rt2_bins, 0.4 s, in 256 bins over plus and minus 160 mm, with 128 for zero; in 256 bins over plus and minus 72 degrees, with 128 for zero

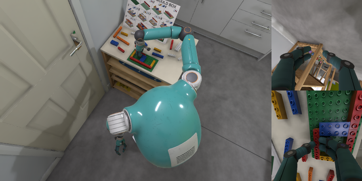R 554 -172 792, 11 -16 -98, -52 83 -19, 7, tips 0 -12 143, 12 12 145, -12 12 145. L 6 320 234, -68 31 -66, 1 -90 -43, 30, tips 0 24 146, 12 -23 147, -12 -23 147. Base. Camera -109 263 1828, 35 -21 -91, -48 -88 2

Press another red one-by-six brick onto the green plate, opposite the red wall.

0 128 128 140 128 128 128 231 128 107 138 128 144 134 128 145 135 128 128 128 128 128 128 194 128 128 128 128 128 128 128 128 128 128 128 128
